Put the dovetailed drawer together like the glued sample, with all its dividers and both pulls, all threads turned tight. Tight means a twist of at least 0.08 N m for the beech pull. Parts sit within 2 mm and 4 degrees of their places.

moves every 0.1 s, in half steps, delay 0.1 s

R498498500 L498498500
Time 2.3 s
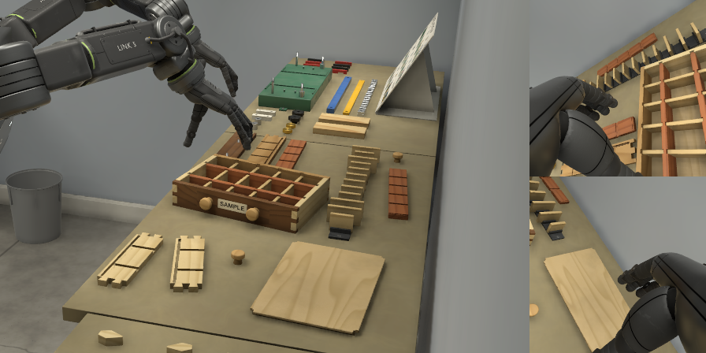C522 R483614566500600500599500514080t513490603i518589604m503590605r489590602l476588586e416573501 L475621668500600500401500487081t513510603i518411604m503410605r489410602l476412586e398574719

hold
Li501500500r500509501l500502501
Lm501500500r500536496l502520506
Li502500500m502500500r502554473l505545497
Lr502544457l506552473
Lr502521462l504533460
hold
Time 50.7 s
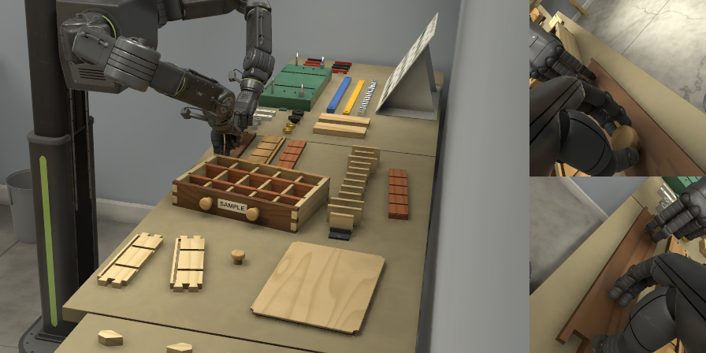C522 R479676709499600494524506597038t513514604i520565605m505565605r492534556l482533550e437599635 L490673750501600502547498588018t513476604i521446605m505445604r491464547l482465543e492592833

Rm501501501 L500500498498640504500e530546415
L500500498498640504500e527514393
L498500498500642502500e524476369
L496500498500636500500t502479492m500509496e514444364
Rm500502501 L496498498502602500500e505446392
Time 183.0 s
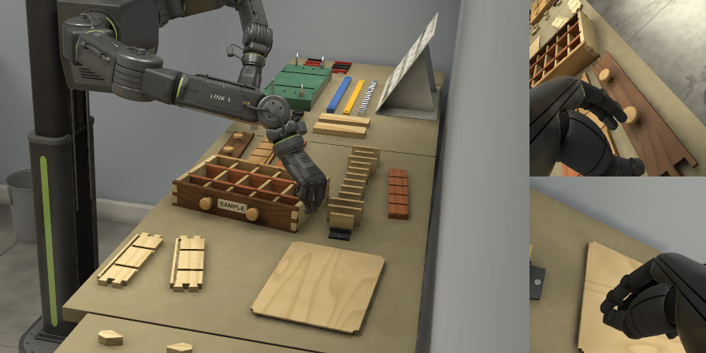C522 R529660603500600501572501430000t514538604i521545605m504541605r492535550l482534546e438605636 L492659763502600506523494597039t513487605i520435606m506435605r492466555l482468550e481591851

hold
B500499500
B500494503
B501485507
B501475511
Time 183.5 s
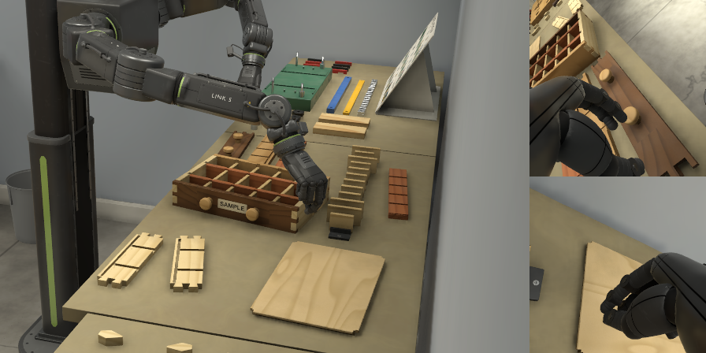C522 R529660603500600500571500430000t514538603i521545605m504541605r492535550l482534546e439605636 L492659763502600506523494597039t513487605i520435606m506435605r492466555l482468550e481591851

B502466514
B502457517
B503450521
B503445524
Ri499498499 B503441526
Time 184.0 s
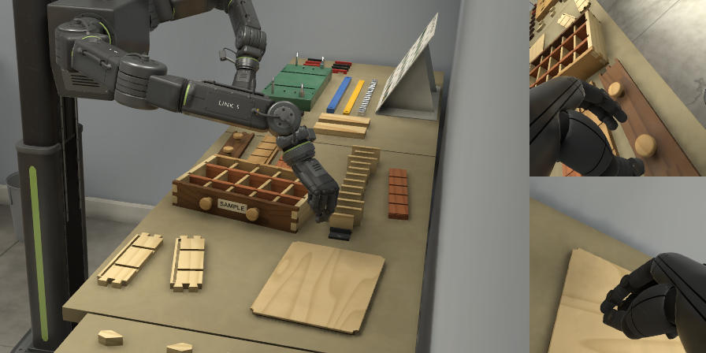C522 R534660592500600500575500434000t514538603i521545605m504541605r492535550l482534546e442605619 L488659749502600506517494598039t513487605i520435606m506435605r492466555l482468550e472591836

B504437527
B504435527
B504434527
B504436527
Rt500502499 B504438527
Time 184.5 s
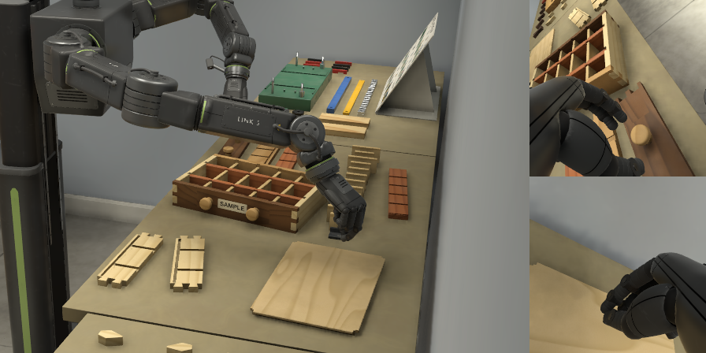C522 R545660573500600500582500442000t513538603i521545605m504541605r492535550l482534546e451605591 L483659725501600506507494600039t513487605i520435606m506435605r492466555l482468550e458591810

Ri499497500 B503442525
B503447523
Ri499497499 B503454520
B502461516
B501470513
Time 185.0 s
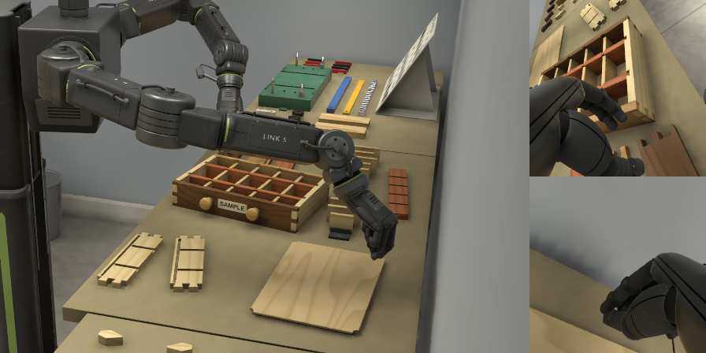C522 R557661557500600500587500450000t514538603i520544606m504541605r492535550l482534546e461605567 L481659703500600507498493600039t513487605i520435606m506435605r492466555l482468550e449591786

B501479509
B501488505
hold
hold
hold
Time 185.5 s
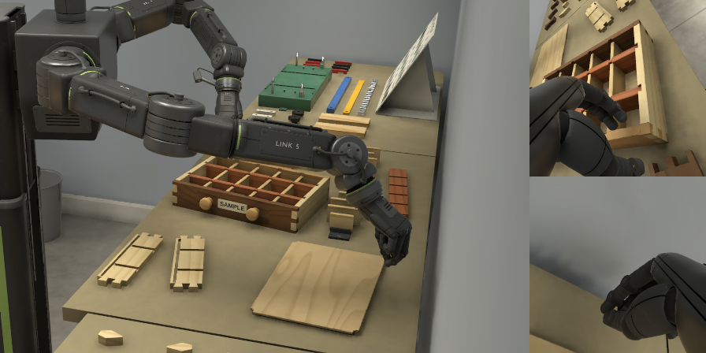C522 R561661552500600500588500452000t514538603i520544605m504541605r492535550l482534546e465605559 L481659696500600507495493600039t513487605i520435606m506435605r492466555l482468550e446591778

hold
hold
hold
hold
hold
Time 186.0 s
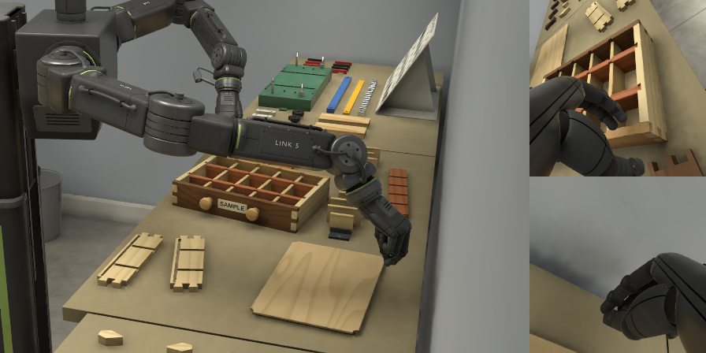C522 R561660552500600500588500452000t514538603i520544605m504541605r492535550l482534546e465605559 L481659696500600506495494600039t513487605i520435606m506435605r492466555l482468550e446591778

R496508504
R496520504
R496540506
R496556508
R496566510
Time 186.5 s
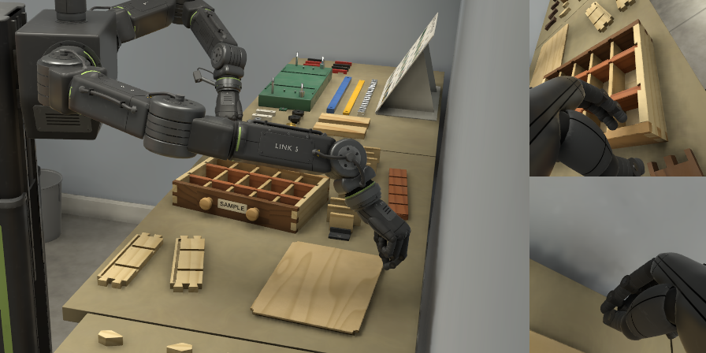C522 R560663553500600500588500452000t514538603i520544605m504541605r492535550l482534546e465606560 L481659696500600506495494600039t513487605i520435606m506435605r492466555l482468550e446591778

R496568510
R494560508
R492550508
R486532508
R480516509
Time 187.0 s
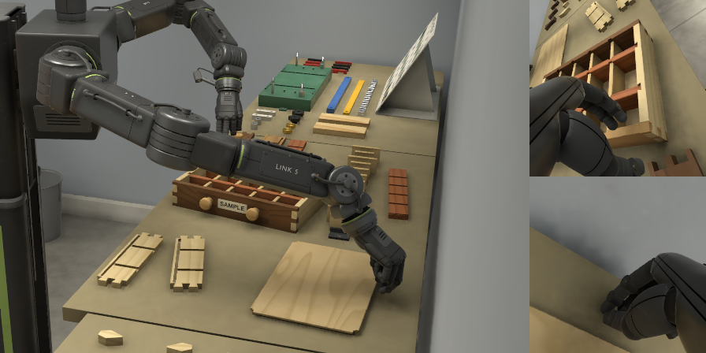C522 R560676554500600500588500452000t514538603i520544605m504541605r492535550l482534546e466612562 L481659696500600506495494600039t513487605i520435606m506435605r492466555l482468550e446591778

R474504509
R470500511500500498500
R468498511t499501499i499498500
R466498511e479490477
R464498513i499497499e481490478
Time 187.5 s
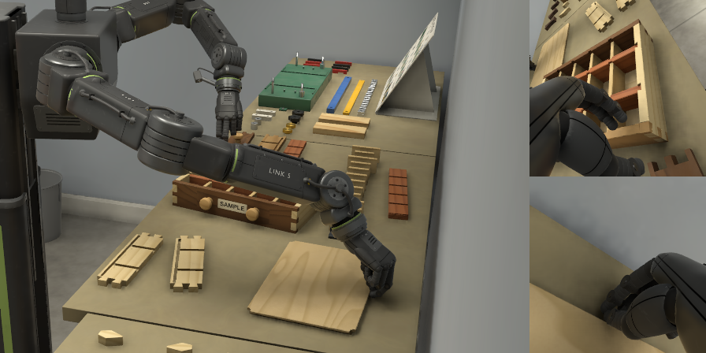C522 R556679556500600500588499452000t514539603i521545606m504541605r492535550l482534546e463612558 L481659696500600506495494600039t513487605i520435606m506435605r492466555l482468550e446591778

R464498511e483488480
R466498511
R466498511
R466500511
R466500511
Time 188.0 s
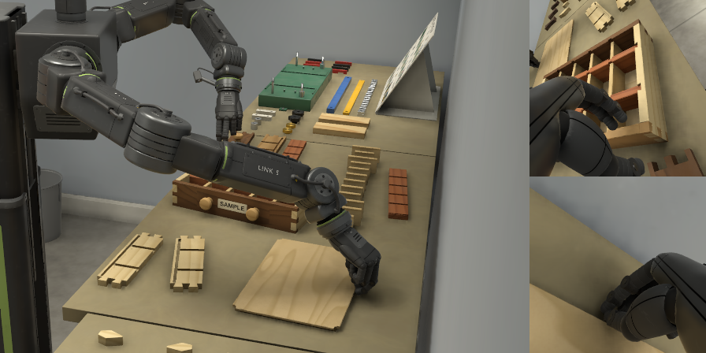C522 R549679558501600500588499452000t514539602i520545606m504541605r492535550l482534546e458610553 L481659696500600506495494600039t513487605i520435606m506435605r492466555l482468550e446591778

R468500511t500507497i499494498m500496498r500500501
R470500511t502522488i497487494m499489493
R476500509t503526484i496484492m498486491r500501498l500500498
Rt505533475i493481489m497481487r500500498
R496498502r500500498
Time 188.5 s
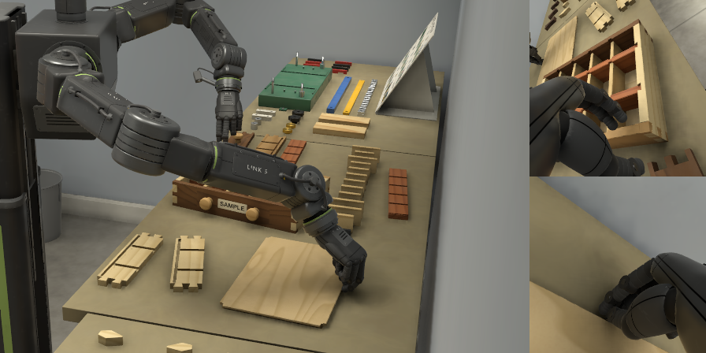C522 R544679560501600500588499452000t514543601i521542605m506540604r492535551l482534546e454609549 L481659696500600506495494600039t513487605i520435606m506435605r492466555l482468550e446591778

R502498500t505532476i495481489r500501498l500501499
R504498500m497483488l500501499
Rm498485489
R500498500t505525481i495484491m498491493
Rt503518487i497487494m499495496r499500499l500500499
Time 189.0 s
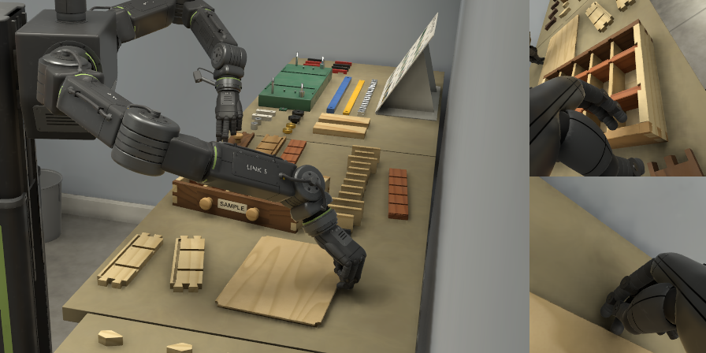C522 R544679560500600500588500452000t513550599i520541604m504532599r492536548l482535543e454609550 L481659696500600506495494600039t513487605i520435606m506435605r492466555l482468550e446591778

Rt502508495i498492496m499500500r499501498l500501498
Rt500500501i500496498m500505503
Rt499492505i501499499m500509505r500501498
Rt497488506i500503500m500510504r500500499
R496496502m499508503r500499502l501499502
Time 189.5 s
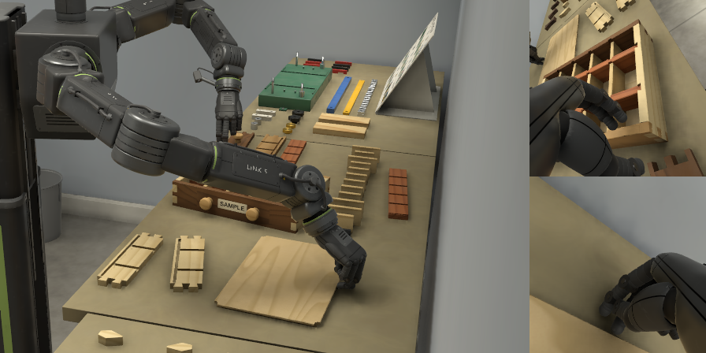C522 R544679560500600500588500452000t514550599i521541604m504533600r491537546l481536541e454609550 L481659696500600506495494600039t513487605i520435606m506435605r492466555l482468550e446591778

Rm499506502r500499503l501498503
Rr500499504l501498503
Rt498492503r500499503l500499503
Ri501501501
hold
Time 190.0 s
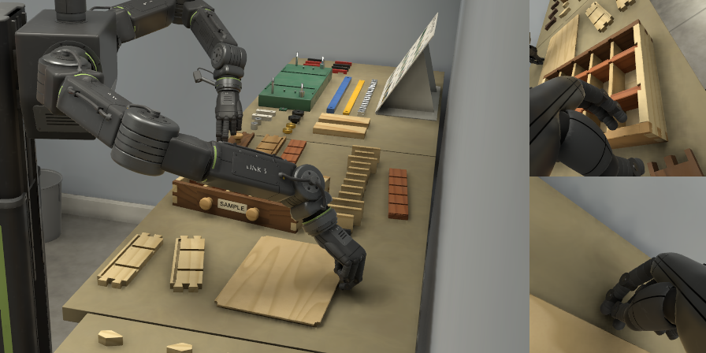C522 R544679560500600500588500452000t513548601i521543603m504537601r491535550l482534545e454609550 L481659696500600506495494600039t513487605i520435606m506435605r492466555l482468550e446591778

Rm500504502
R498492502 L500500504500498500500t500505500i500495500m500495500
R498482502 L502502510500494500500t500510500i500489500m500489500
R498464502 L509504520500486500500t500515500i500484500m499484500
R498442500t497492502 L517508534498476498500t500512500
R498424500 L525510547498466498500
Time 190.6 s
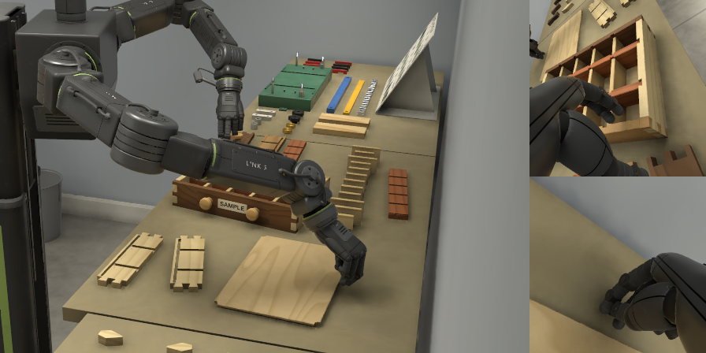C522 R544675560500600500588500453000t513547601i522543604m504538601r491535550l482534546e454608549 L482660698500600506491494599063t513498605i520422606m505422606r492466555l482468550e445591778

R498414500 L532514557498458498500
R498422502 L536516563498454498500
R498440500m500504502 L538516565498452498500
R498462502t497492503 L540516567498450498500
R498478502 L538516567498450498500
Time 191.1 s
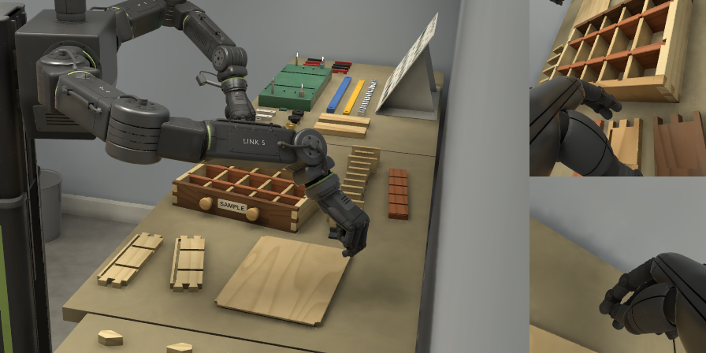C522 R544661560500600500588499452000t513547600i522543604m504537601r491535550l482534546e451604547 L489663710499600504462496592072t513503605i520419606m505418605r492466555l482468550e437594783

L540516567498450498500
Ri501501500 L538516567498450498500
L538518567500450498500
Ri501501501 L538518567500450498500
Rt496492502i501502501 L538518565500452498500
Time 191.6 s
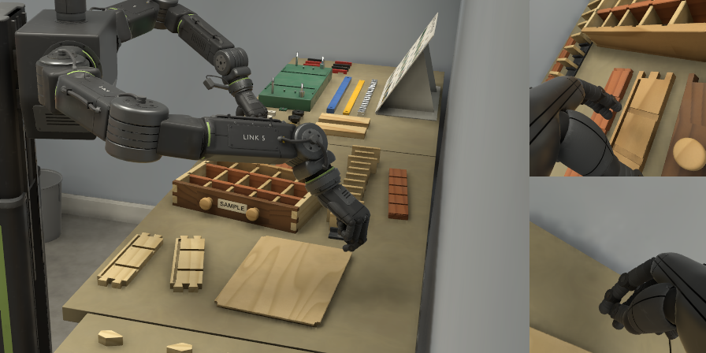C522 R544659560500600500588500452000t514547600i522543604m504537601r491535550l482534546e451603547 L497666723499600502432497573072t513503605i520419606m505418605r492466555l482468550e431597787

L538516567498450498500
L538516567498450496500
Rt496492503 L538516567498450496500
L536516563498452498500
L534512559500456498500
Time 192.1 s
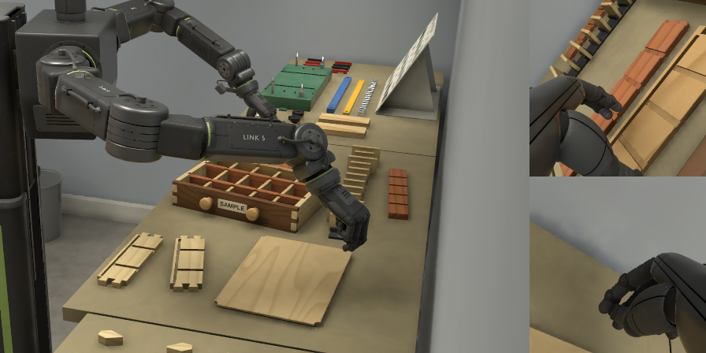C522 R544659560500600500588500452000t514546600i523543604m504537600r491535550l482534546e451603547 L505670737499600500411499545072t513503605i520419606m505418605r492466555l482468550e427599788

L529510549500464498500
L521508535500474498500
L513506524500482498500
hold
hold
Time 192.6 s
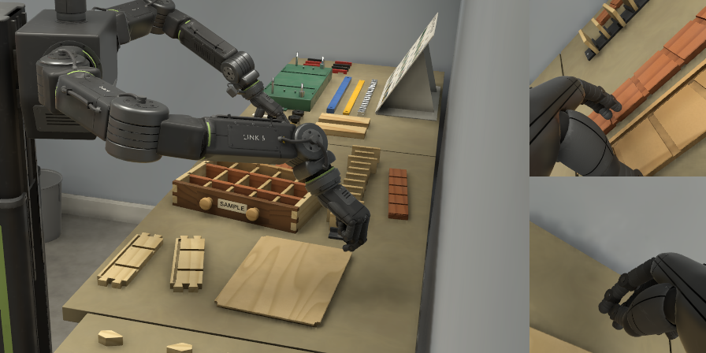C522 R544659560500600500588500452000t514546600i523543604m504537600r491535550l482534546e451603547 L510672745500600500403500525072t513503605i520419606m505418605r492466555l482468550e428601788

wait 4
L498498498
Rm501504502
hold
hold
hold
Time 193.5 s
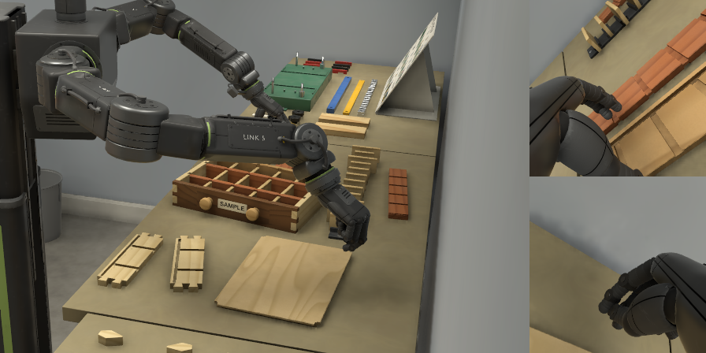C522 R544659560500600500588500452000t514546600i523543604m504537600r491535550l482534546e451603547 L510672745500600500403500524072t513503605i520419606m505418605r492466555l482468550e428601788

Lt500501500i500499500r500501501
Lt500503499i499496499m500497500r500503510l501501503
Rt496493502m500504502 Lt500506499i498494499m499495500r498491534l501499522
Lt500507499i498494499m499493500r497460545l497480539
Rm500504503 Li499496499r497445534l493451533
Lm499497500r499458514l492449515
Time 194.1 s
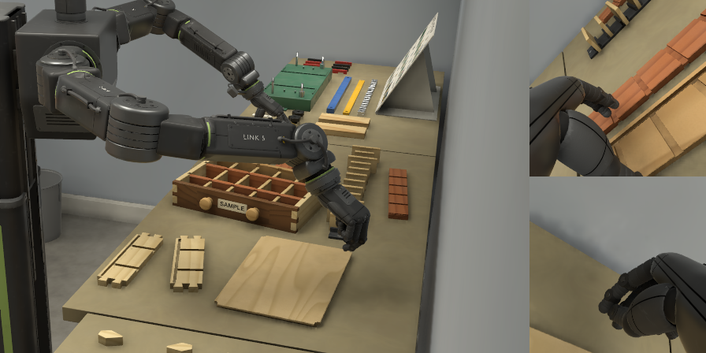C522 R544659560500600500588500452000t514545600i523543604m504537600r491535550l482534546e451603547 L510672745500600500403500524081t513508604i518412605m504414606r490458589l483467573e428601788

Rm500505503 Lr501479500l497468500
Lr501490498l500487496
Rt497494502m499503501 Ll501495497
Rt497490503i501506502m499506502r500499501 Ll501495497
Rt496473507i502521505m500518507r500495509l501498504
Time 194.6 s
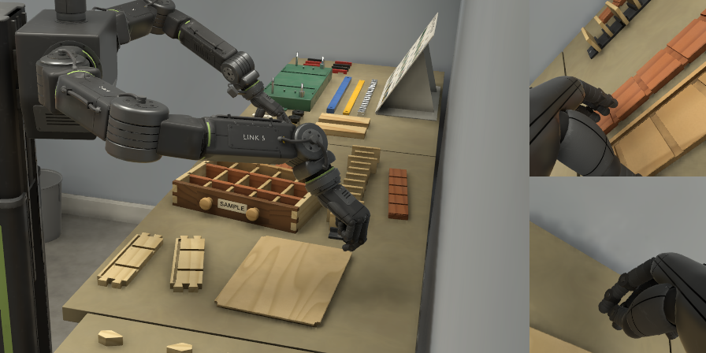C522 R544659560500600500588500452000t514545600i523544604m504536600r491535550l482534546e451603547 L510672745500600500403500524081t513510603i518411604m503411606r490411602l476416588e428601788

Rt496464506i502533502m499535507r499504534l502497522
Rt496457502i499533499m497542505r497536550l499515541
Rt501466497i496526496m499536499r498553541l494546538
Rt502476496i496517496m500520498r498547518l493555518
Rt502488497i497509497m501511498r501524502l496537501
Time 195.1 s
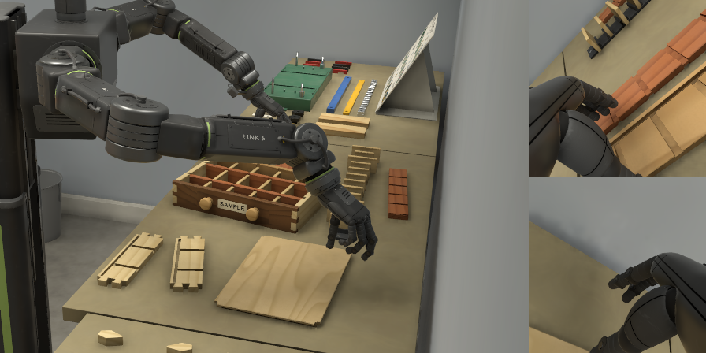C522 R544659560500600500588500452068t510500606i523581607m502580607r489561601l481546587e451603547 L510672745500600500403500524081t513510603i518411604m503411606r490410602l477413586e428601788

Ri497503499r500511498l499517495
Rt501499500r500508499l500506497 Lt500493501i500503501m500502500r500504500l500503502
Rr500505499l500504498 L494500500i500505501m500504500r500506500l500504502
Ri499501500 L492502500i500505501m500504500r500506500
Rt501501500i499500500m501499500 Li500503500m500504500r500504500
